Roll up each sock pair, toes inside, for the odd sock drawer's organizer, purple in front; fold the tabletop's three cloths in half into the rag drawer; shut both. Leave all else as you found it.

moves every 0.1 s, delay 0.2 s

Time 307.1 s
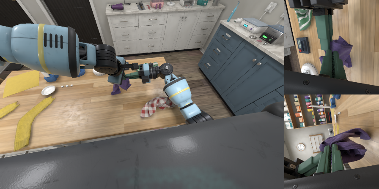C555 R478598351401514496513598512004e564609285 L477598345511587549481550415003e407520287 E490555

R506519506 L505519506e502523506
R505518505 L504518506
R504513504 L504512505
R503510502 L503509503e500512502
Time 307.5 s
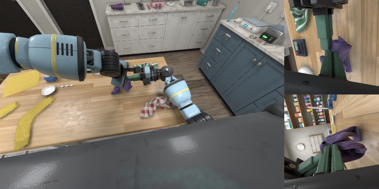C555 R480606354401514496513598512004e564609284 L479605348511587549481550415003e409528289 E490555

R501504501
R500502500 L499501501
hold
L500500500
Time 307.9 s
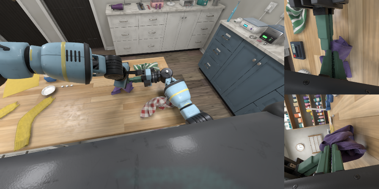C555 R481609354401514496513598512004e564609285 L480609349511587549481550415003e410531290 E490555

hold
hold
R500500500500500500508
hold
R501500500
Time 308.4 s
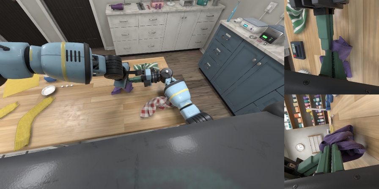C555 R481609354401514497513598512010e564609285 L480609349511587549481550415003e410531290 E490555

hold
R500500500500500500508
R502499500
R505499501500500500504
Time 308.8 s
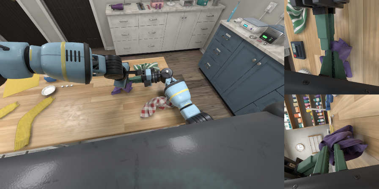C555 R482609354401514497513598512020e564609285 L480609349511587549481550415003e410531290 E490555

R511498502
R516497502
R519497502501500500500
R519496501502499500505
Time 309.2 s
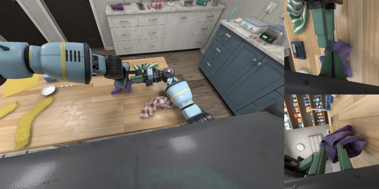C555 R486608355401514497514598512024e567609285 L480609349511587549481550416003e409531290 E490555

R518495499506499500500
R515495496509498499504
R512494493513497498500
R510492492516496499504
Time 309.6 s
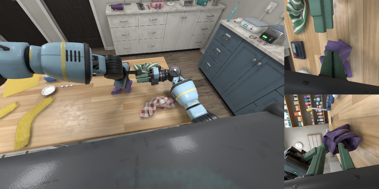C555 R493606354401515496514597520033e572609284 L480609349511587549481550415003e410531290 E490555

R510493491516496499500e507502495
R510492491516496498504e507502495
R509492492517496498500
R509493492517496498504
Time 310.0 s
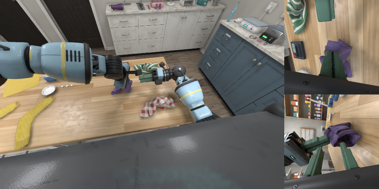C555 R498603351402519495515589544041e576610282 L480609349511587549481550415003e410531290 E490555

R510493491517496498500
R510492491516496499504
R510492491516495499500
R509493491517495498504
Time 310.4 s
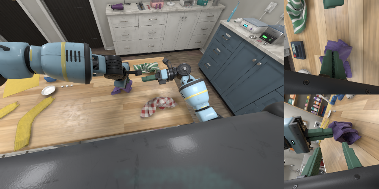C555 R502600347403523495514574566049e581610280 L480609349511587549481550415003e410531290 E490555

R510493491517496498500
R510492491516496499504
R510492492516496499500
R510492492517496498504e507501495
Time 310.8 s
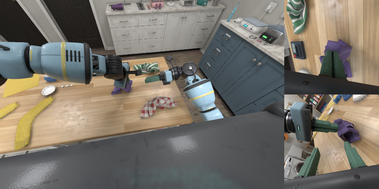C555 R506597343404527495511554583057e586610278 L480609349511587549481550415003e410531290 E490555

R510493491517496498500
R510493491517496498504
R510492492517496498500
R509492492516496498503
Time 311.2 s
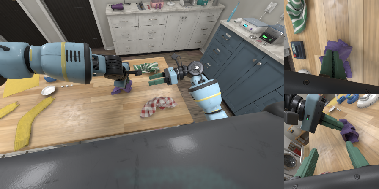C555 R511593339405531497507531595065e590610276 L480609349511587549481550415003e410531290 E490555

R509493492515496499500
R508493493515496499500
R507494495512497499500
R504497496507499499500
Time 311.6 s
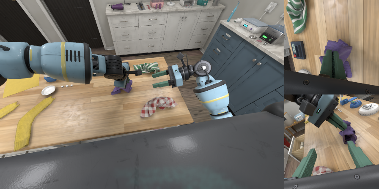C555 R514591336406533499502510599068e593609274 L480609349511587549481550415003e410531290 E490555

R502499498503499500500
hold
R500499500500500500500
hold
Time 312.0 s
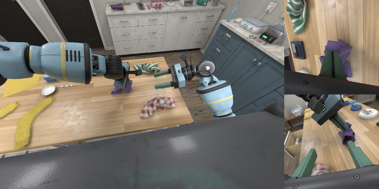C555 R516590334406534500500500600068e595609273 L480609349511587549481550415003e410531290 E490555

R500500500
hold
L500496500499501500500
L499491499497501501500
L498484499493502503500
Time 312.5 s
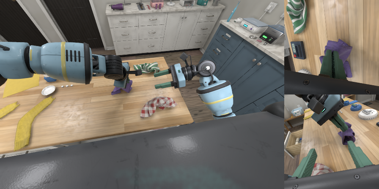C555 R516589334406534500500500600068e595609273 L480609349511587549481550415003e409531290 E490555

L498478498490504504500
L498472497489505504500
L497470497488505504500e505483498
L497469497488505504500e508484499
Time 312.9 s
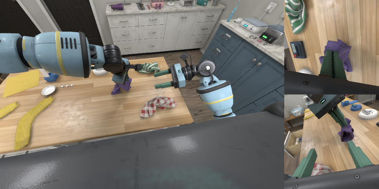C555 R516589334406534500500500600068e595609273 L479601348509592538475539412003e410525289 E490555

L498469497487505504500e510487500
L498469497487506504500
L497470497488506504500
L497470498488505504500
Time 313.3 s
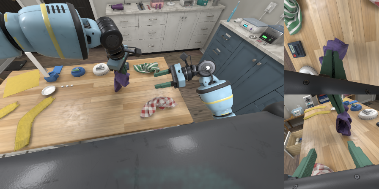C555 R516590334406534500500500600068e595609273 L478587347506598520467521408003e414520290 E490555

L497473498489504504500
L498479498492503503500
L499487498495502502500
L499494499
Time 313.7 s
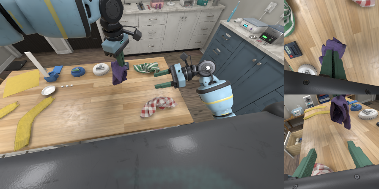C555 R516589334406534500500500600068e595609273 L477575346502600504459504409003e420517290 E490555

L499498500499501501500
hold
hold
L500500500
